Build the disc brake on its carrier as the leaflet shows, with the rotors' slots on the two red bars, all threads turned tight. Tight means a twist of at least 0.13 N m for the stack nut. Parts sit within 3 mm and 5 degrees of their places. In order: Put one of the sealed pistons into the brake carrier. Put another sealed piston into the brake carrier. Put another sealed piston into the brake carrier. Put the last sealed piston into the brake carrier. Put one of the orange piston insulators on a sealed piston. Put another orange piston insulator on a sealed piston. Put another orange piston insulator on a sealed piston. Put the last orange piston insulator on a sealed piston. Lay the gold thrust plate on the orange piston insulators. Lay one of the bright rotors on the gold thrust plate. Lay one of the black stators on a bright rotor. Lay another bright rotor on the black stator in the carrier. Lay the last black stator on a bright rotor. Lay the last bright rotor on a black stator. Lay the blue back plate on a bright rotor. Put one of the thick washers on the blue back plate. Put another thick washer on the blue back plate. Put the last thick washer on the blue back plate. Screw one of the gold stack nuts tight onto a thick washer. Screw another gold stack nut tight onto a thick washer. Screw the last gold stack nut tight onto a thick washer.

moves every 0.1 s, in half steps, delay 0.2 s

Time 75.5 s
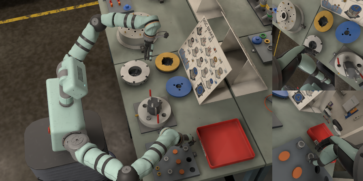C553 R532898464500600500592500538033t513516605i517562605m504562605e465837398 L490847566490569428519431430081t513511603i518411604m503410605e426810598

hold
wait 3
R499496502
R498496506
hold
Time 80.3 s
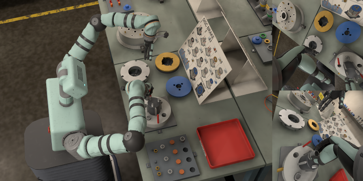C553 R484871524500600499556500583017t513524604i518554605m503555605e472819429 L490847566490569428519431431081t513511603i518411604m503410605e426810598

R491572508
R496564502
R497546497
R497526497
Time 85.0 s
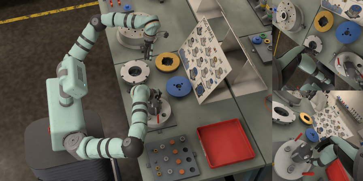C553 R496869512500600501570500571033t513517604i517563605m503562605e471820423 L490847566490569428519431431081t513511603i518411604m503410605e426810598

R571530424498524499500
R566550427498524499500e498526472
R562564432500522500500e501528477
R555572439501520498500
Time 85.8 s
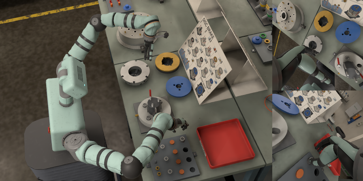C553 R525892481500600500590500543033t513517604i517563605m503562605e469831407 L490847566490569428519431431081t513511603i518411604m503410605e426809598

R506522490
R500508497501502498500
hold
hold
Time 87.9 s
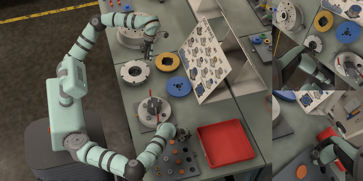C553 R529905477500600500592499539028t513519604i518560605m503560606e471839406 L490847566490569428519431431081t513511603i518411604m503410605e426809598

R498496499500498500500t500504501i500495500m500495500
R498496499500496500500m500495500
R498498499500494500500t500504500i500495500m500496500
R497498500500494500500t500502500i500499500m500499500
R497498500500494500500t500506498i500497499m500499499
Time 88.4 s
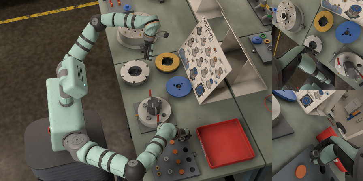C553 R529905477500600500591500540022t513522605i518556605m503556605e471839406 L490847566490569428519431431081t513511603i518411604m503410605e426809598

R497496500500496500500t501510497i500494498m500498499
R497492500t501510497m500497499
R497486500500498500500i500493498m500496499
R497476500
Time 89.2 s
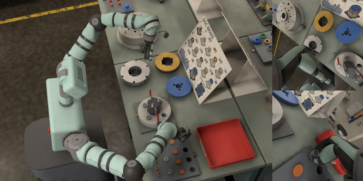C553 R529901477500600500589500545017t513524604i518555605m503554605e470837405 L490847566490569428519431431081t513511603i518411604m503410605e426809598

R475440534500490500500
R465436552500484500500
R456434565500480500500
R449436577500478500500
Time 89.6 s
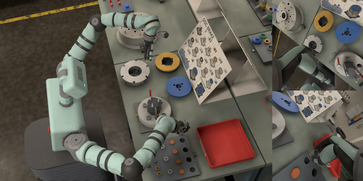C553 R526890481500600500587499549017t513524604i518555605m503554605e469832406 L490847566490569428519431431081t513511603i518411604m503410605e426809598

R443444583500476500500
R445466582500474500500
R450490576500476500500e516490548
R459522560500482500500
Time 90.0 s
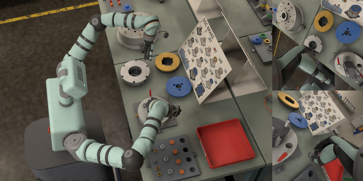C553 R516877498501600500578499563017t513524604i518555605m503554605e470826414 L490847566490569428519431431081t513511603i518411604m503410605e426809598

R470548543502486501500
R482560524502492501500
R491558508
R496544502
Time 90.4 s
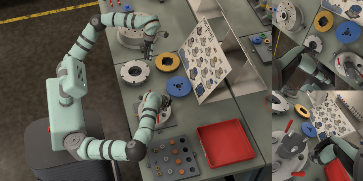C553 R507881512500600500568500573017t513524604i518555605m503554605e474827423 L490847566490569428519431431081t513511603i518411604m503410605e426809598

R497526500
R497512497
hold
hold
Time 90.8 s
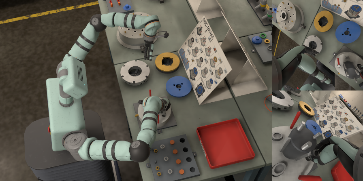C553 R507891513500600500567500574017t513524604i518555605m503554605e476831424 L490847566490569428519431431081t513511603i518411604m503410605e426809598

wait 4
R498496499
hold
hold
R498502499
R498506499
R498510499
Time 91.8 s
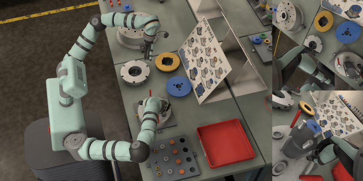C553 R507892513500600500567500574017t513524604i518555605m503554605e476832424 L490847566490569428519431431081t513511603i518411604m503410605e426809598

R497514497
R496518499
R497520500
R497518500
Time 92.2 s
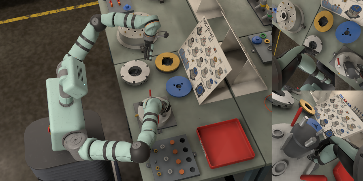C553 R507895513500600500567500574017t513524604i518555605m503554605e477833424 L490847566490569428519431431081t513511603i518411604m503410605e426809598

R497512500
hold
hold
hold
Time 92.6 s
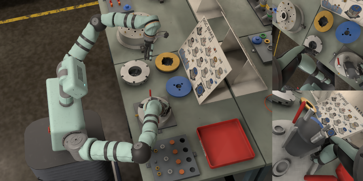C553 R507899513500600500567500574017t513524604i518555605m503554605e478836424 L490847566490569428519431431081t513511603i518411604m503410605e426809598

R498498499
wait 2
R498498499500502500500t500504499i499497499m500498499
R498498499500504500500t499500500i500499500m500499500
R497498500500504500500t500499500i500501500m500501500
R496496499500504500500t500499500i500502500m500502500
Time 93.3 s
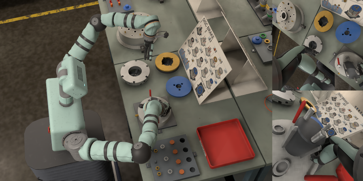C553 R507899513500600500568500574017t513524604i518555605m503554605e478836425 L490847566490569428519431431081t513511603i518411604m503410605e426809598

R496486499t500498500i500503500m500503500
R498470499t500497500i500503500m500503500
R498448499t500495500i500505500m500507500
R498428496500502500500t500495500
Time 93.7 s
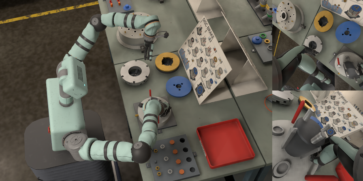C553 R507899513500600500570500572021t513522604i518556605m503555605e478835425 L490847566490569428519431431081t513511603i518411604m503410605e426809598

R500416484500506500500i500503500
R505416470500512500500
R511436448500520500500m501500500
R515460428500528500500
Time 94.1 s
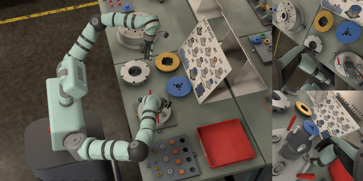C553 R507884511500600500571500570032t513517604i518562605m503562605e475828423 L490847566490569428519431431081t513511603i518411604m503410605e426809598

R519488408498536499500
R524512393498542499500
R526526388500544500500
R526534388499544502500
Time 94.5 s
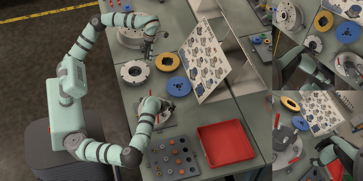C553 R510876496500600500584500554033t513516604i518562605m504562605e468824412 L490847566490569428519431431081t513511603i518411604m503410605e426809598

R525538389499544502500e471514454
R525540389498546499500e472512459
R525540389498544499500
R525540389497544500500
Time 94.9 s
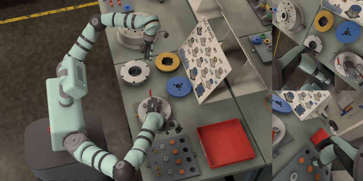C553 R516883472500600501597500524033t513516604i518562605m504562605e461827399 L490847566490569428519431431081t513511603i518411604m503410605e426810598

R524542393497542500500
R522540402498540499500
R517536419498532499500
R511532441498524499500
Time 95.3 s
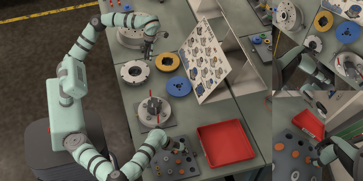C553 R521891450500600501600500495033t513516604i518562605m504562605e454831390 L490847566490569428519431431081t513511603i518411604m503410605e426810598

R507524464500516500500
R502516483500508500500
R500506494
hold
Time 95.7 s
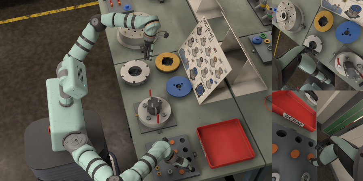C553 R525900434500600501596500472033t513516604i518562605m504562605e452834387 L490847566490569428519431431081t513511603i518411604m503410605e426810598

hold
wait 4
R497496503
hold
hold
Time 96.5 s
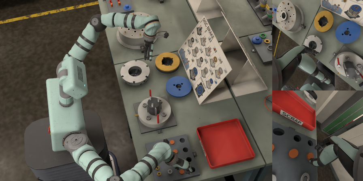C553 R526901433500600501596500471033t513516604i518562605m504562605e453835387 L490847566490569428519431431081t513511603i518411604m503410605e426810598

hold
R496504502t500501500
R494510500t500505500i499497500m500499500
R494516500t500501500i499500500m499500500
R496520502t500504500i500497500m500498500
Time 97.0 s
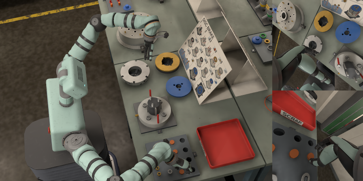C553 R525901433500600501596500471033t513516604i518562605m504562605e453835388 L490847566490569428519431431081t513511603i518411604m503410605e426810598

R496518502t500499500i500499500
R497510500t500502500m500499500
Rt500499500
Ri500501500
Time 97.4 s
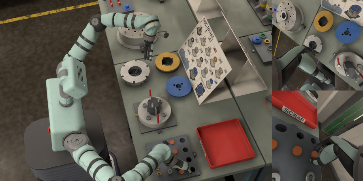C553 R525906433500600501596500471028t513520604i518560605m504561605e454836388 L490847566490569428519431431081t513511603i518411604m503410605e426810598

hold
Rt500498501
Rt500501501i500499501m500498501
R498498499497502500500t500504500i500497500m500496500
R498498499497506500500t500505500i500495500m500495500
R498498499500506500500t500506500i500494500m500495500
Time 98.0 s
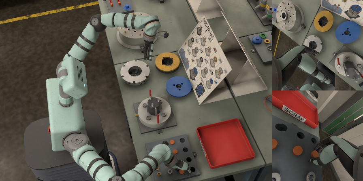C553 R525906433500600501596500471028t513520604i518560605m503560605e454836388 L490847566490569428519431431081t513511603i518411604m503410605e426810598

R499498502500506500500t500502500i500499500m500499500
R497498500500506500500t500506498i500497499m500499499
R497498500500504500500t501510497i500495498m500498499
R499494502t502511497i500494498m500497499
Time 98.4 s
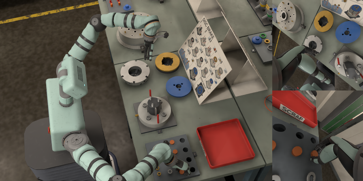C553 R525906433500600500594500467020t512523605i518555606m503555605e455836389 L490847566490569428519431431081t513511603i518411604m503410605e427810598

R499486502m500496499
R497474500t501505499i500496499m500497499
R495466503500502500500
R488458516
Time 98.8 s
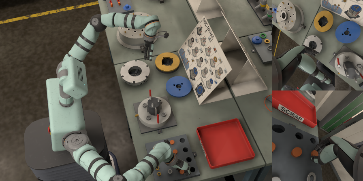C553 R525905433500600500594500465018t513525604i518555605m503555605e455836389 L490847566490569428519431431081t513511603i518411604m503410605e426810598

R482452532500502500500
R471452554500504500500e514476523
R460454574500506500500e524470537
R452456588500508500500t501507498i499495499
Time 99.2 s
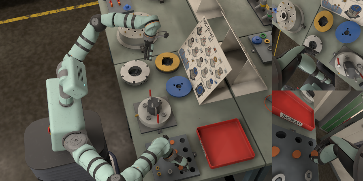C553 R523897437500600500593500464018t513524604i518555605m503555605e454833389 L490847566490569428519431430081t513511603i518411604m503410605e426810598

R447456600500508500500t501509498
R443456605500508500500i499494498
R442458606499508502500
R442458606499508502500t501510497i500493498m501497499
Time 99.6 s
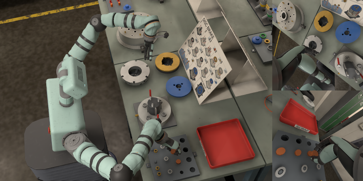C553 R514888455501600500591500459018t513524604i518555605m503555605e460826399 L490847566490569428519431430081t513511603i518411604m503410605e426810598

R443458605500508500500
R443462605502508501500
R443468605502508501500
R446484599500508500500
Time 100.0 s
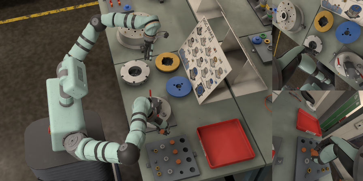C553 R502879478501600499589499454017t513525604i518555605m504555605e467818418 L490847566490569428519431430081t513511603i518411604m503410605e426810598

R451502590500506500500
R461528572502504501500
R471550552
R482562527503502500500
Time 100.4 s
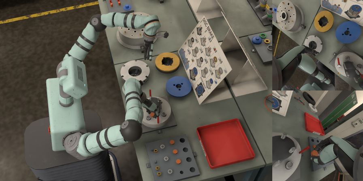C553 R490876501500600499586499448017t513525604i518555605m504555605e470813441 L490847566490569428519431431081t513511603i518411604m503410605e426810598

R492562509
R497548500
R497528497
R497510497
